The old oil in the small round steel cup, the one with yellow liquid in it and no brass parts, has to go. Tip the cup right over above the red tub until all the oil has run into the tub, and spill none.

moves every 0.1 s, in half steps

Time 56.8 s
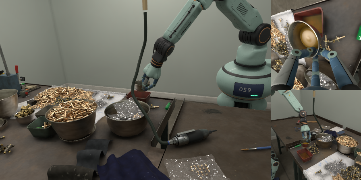C521 R508582480461589524546541421000t500492645i500504644m495502645e594467481

R506498498t498526482
R511496496500498500500t498526482
R517494495t498526482
R525490494500496500500t498526482
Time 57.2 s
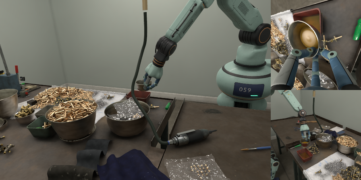C521 R511581479461589523547541421000t500492645i500504644m495502645e596465481

R533488492500494500500t498526482
R540488487500494500500t498525482
R544488486500492500500t498525482m539487461
R546486485500492500500t498525482
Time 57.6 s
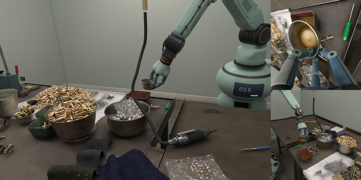C521 R520578477459589521551541424000t500492645i500504644m495502645e601459480

R550484484500492500500t498527480m535481464
R552482479500490500500t498527480
R553482475500490500500t498527480m535482463
R550484472502490499500t498527480m536483463
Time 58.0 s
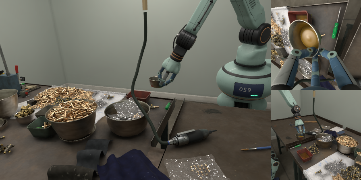C521 R532574472457589518556541428000t500492645i499504643m494501645e609452479

R545484465499490498500t498527480
R542484459499490498500t498527480
R540486456500490500500t498527480
R539488452500490500500t498527480
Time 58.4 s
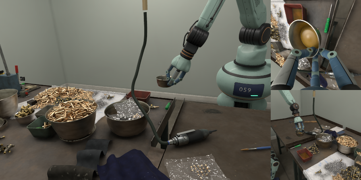C521 R541571463456589514562541433000t500492645i499504643m494501645e617448477

R535488445500490500500t498527480
R530488442500490500500t498527480
R527488439500490500500t498527480
R522490438500490500500t498527481
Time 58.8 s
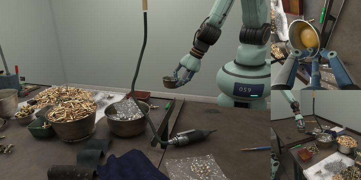C521 R548568450455589511566542438000t500492645i499504643m494501645e622446474

R519492440500490500500t498527481
R514492439500488500500t498527481
R510494438500490500500t498527480
R505496437500490500500t498527480
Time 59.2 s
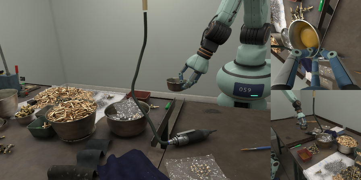C521 R551567436454588508571542443000t500492645i499504643m494501645e625447469

R501496437498490501500t498527481
R498498440500488500500t498527481
R494500441500488500500t498527481
R488500441498490501500t498527481
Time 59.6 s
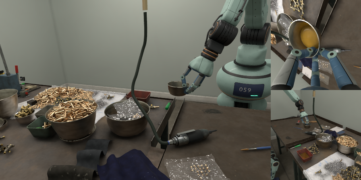C521 R550566422454588504575542449000t500492645i499504643m494501645e624450464

R483502440498490501500t498527481
R479502442500490500500t498527481
R477502442500490500500t498527481
R472504444498488501500t498527481
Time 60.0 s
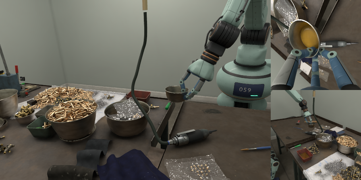C521 R545567409454589500579542455000t500492645i499504643m494501645e622456459

R468506445498488501500t498527481
R464510446499490503500t498527481
R462512445499490503500t498527481m537484463
R462514445500490500500t498527481
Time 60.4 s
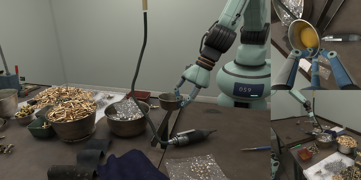C521 R537569397453588496582542462000t500492645i499504643m494501645e617465453

R462516445500490500500t498527481
R460518446499488503500t498527481
R457520451499488503500t498527481
R458524455498490501500t498527481
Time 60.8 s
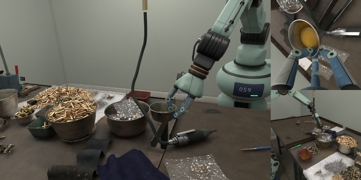C521 R529574385454588493585542469000t500492645i499504643m494501645e611478447

R459528458498490501500t498527481
R465532463499490503500t498527481
R469536470499492503500t498527481
R473542475t498527481
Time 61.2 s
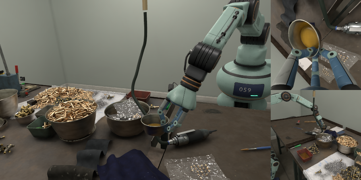C521 R522581377454588490587542474000t500492645i499504643m494501645e606493444

R476546478t498526481
R482548483t498526481
R488548489t498526481
R494546494t498527481
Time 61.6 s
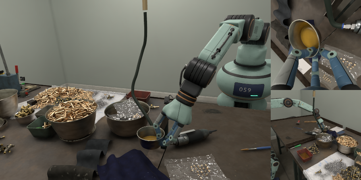C521 R518592374454588490587542474000t500492645i499504643m494501645e603509441

R494544495t498526481
R494536495t498526481
R495528497t498526481
R498522501t498526481
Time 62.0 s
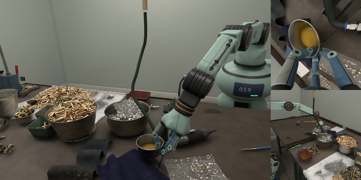C521 R517600373454588489587542474000t500492645i499504643m494501645e602518441

R498514501t497526481
R500506500t497526481
R500502500t497526481
Rt497526481
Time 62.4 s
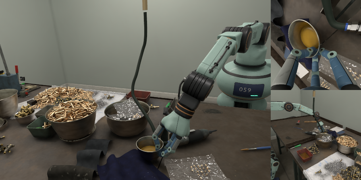C521 R517601373454588489587542474000t500492645i499504643m494501645e602520441

Rt497526481m537485463
Rt497526481
Rt497526481
R500500500t497526481
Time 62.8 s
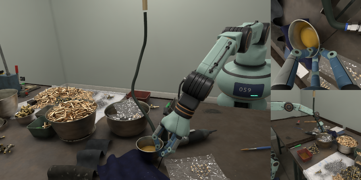C521 R517601373454588489587542474000t500492645i499504643m494501645e602520441

R500502500t497526481
R500504500t497526481
R500506500t497526481
R500508500t497526481
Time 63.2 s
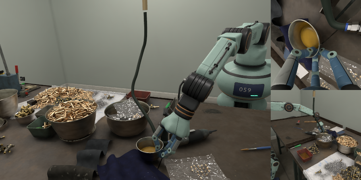C521 R517602373454588489587542474000t500492645i499504643m494501645e602521441

R500508500t497526481
R502510499t497526481
R500510500t497526481
R500510500t497526481
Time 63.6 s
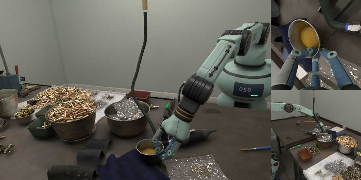C521 R517604373454588489587542474000t500492645i499504643m494501645e602523441

R500510500t497526481
R499508498t497526481
R499508498t497526481
R500506500t497526481
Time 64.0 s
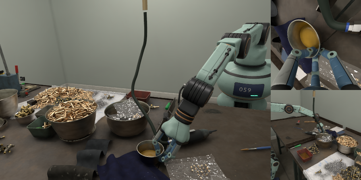C521 R517606373454588489587542474000t500492645i499504643m494501645e602526441

Rt497526481
R500502500t500528479m535482464
hold
hold
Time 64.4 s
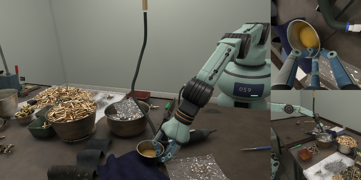C521 R517606373454588489587542474000t500492645i499504643m494500645e602526441

hold
hold
hold
hold
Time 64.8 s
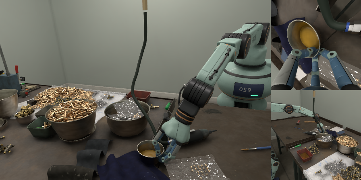C521 R517606373454588489587542474000t500492645i499504643m494500645e602526441

hold
hold
hold
hold
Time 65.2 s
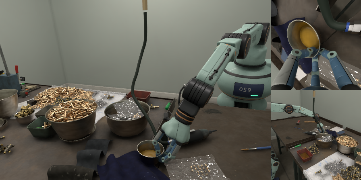C521 R517606373454588489587542474000t500492645i499504643m494500645e602526441

hold
hold
hold
hold
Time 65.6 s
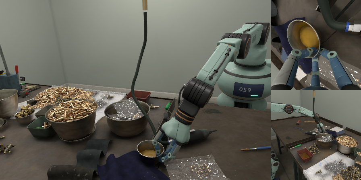C521 R517606373454588489587542474000t500492645i499504643m494500645e602526441

hold
hold
hold
hold
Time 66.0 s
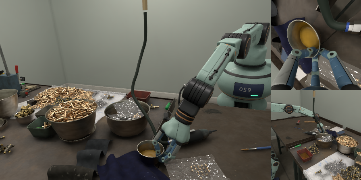C521 R517606373454588489587542474000t500492645i499504643m494500645e602526441

hold
hold
hold
hold
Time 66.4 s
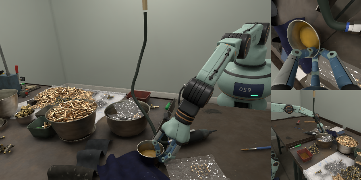C521 R517606373454588489587542474000t500492645i499504643m494500645e602526441

hold
hold
hold
hold
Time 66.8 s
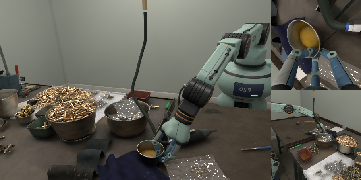C521 R517606373454588489587542474000t500492645i499504643m494500645e602526441

hold
hold
hold
Rt500526481i473481470m534483467
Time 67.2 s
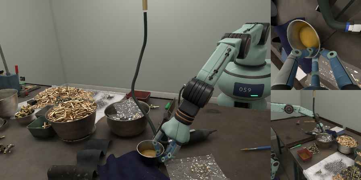C521 R517606373454588489587542474000t500492645i499504643m494500645e602526441

Rt500514490i487489485m520491482
Rt500495499i509501499m498504497
Rt500485502i521508503m486511501
Rt500483502m485512502
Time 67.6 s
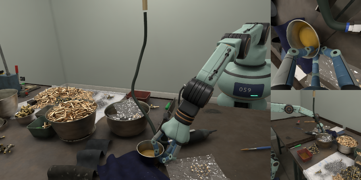C521 R517607373454588489587542474012t500483645i510507644m488506644e602526441

R500500500t500485502i517507504m487509503
Rt500495501i507503502m494504502
Rt500501501m499501501
Rt500503500
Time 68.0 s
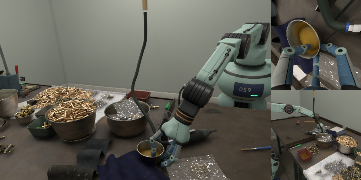C521 R517607373454588489587542474033t500475647i521512647m479512647e602526441

hold
hold
hold
R500498500
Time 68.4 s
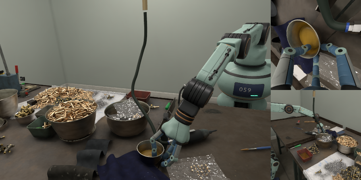C521 R517606373454588489587542474032t500477646i521512647m479512647e602526441

R503494501
R503488501
R504478501
R509470501
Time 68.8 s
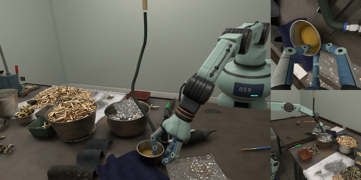C521 R518603373454588489587542474032t500477646i521512647m480512647e602521441

R511464503
R511462503
R509462501
R509464501
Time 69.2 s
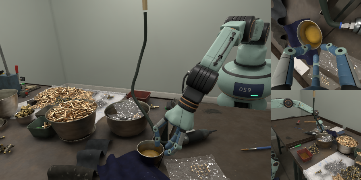C521 R520595374454588489587542474032t500477646i521512647m480512647e603510441

R511462501
R511464501
R509468501
R507474502
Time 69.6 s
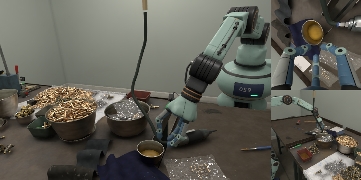C521 R522587374454588489587542474032t500477646i521512647m480512647e605501441

R504482501
R502488499
hold
hold
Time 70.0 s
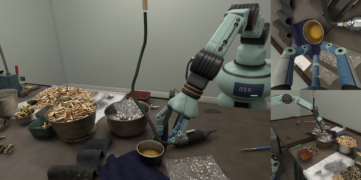C521 R523585374454588489587542474032t500477646i521512647m480512647e606499442

hold
R503494501t500490500i508505500m492504500
R508486504t500478500i518510500m482510500
R514474506497502499500t500468500i527516500m472516500
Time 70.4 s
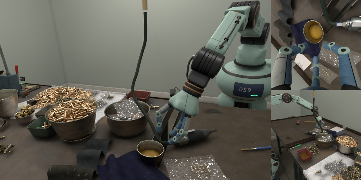C521 R524583375454588489587542473057t500462647i531518647m469518647e606497442

R521466506495504497500t500464500i532519500m467519500
R527458506495504497500t500463500i534520499m465520499
R530456509497504497500t500473500i526515499m475515499
R534454514497504497500t500484499
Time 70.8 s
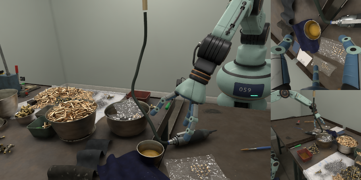C521 R529575376455588487587540470137t500423647i566538647m434538648e610485444

R536456520496504495500t500495499m495503499
R535458525496504495500
R534462527497504497500
R534464529495504497500
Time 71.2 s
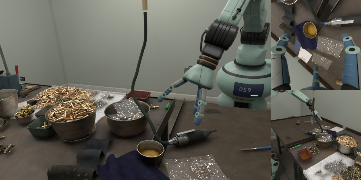C521 R537566381457589486586537466142t500418647i571541647m429541647e615471449

R536466535494504495500
R536468539496506495500
R536470541497506497500
R536472541497504497500
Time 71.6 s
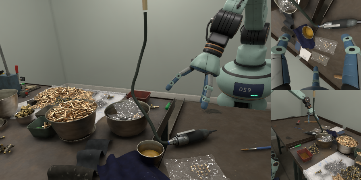C521 R546558391458589483586533461142t500418646i571541647m429541647e621459456

R536474539496504495500
R532478534496504495500
R527482531
R517488522499502498500
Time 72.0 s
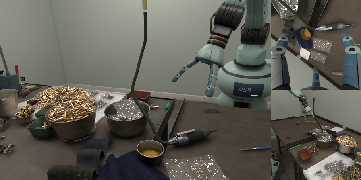C521 R552554398460590482586530458142t500418646i571541647m429541647e626450463

R511492513499502498500
hold
hold
R500500500
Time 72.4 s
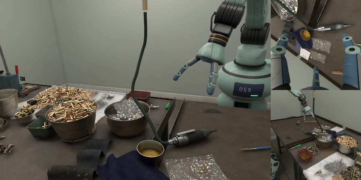C521 R553553399460590482586529457142t500418646i571541647m429541647e627449464

hold
hold
hold
hold
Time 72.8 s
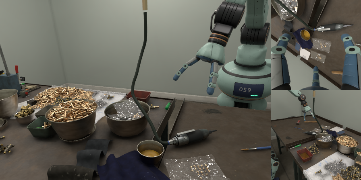C521 R553553399460590482586529457142t500418646i571541647m429541647e627449464

hold
hold
hold
hold
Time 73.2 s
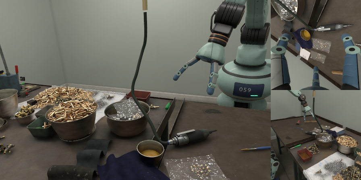C521 R553553399460590482586529457142t500418646i571541647m429541647e627449464

hold
hold
hold
hold
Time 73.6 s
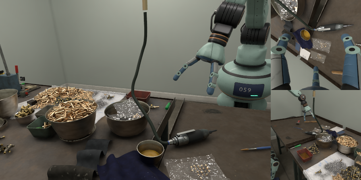C521 R553553399460590482586529457142t500418646i571541647m429541647e627449464

done
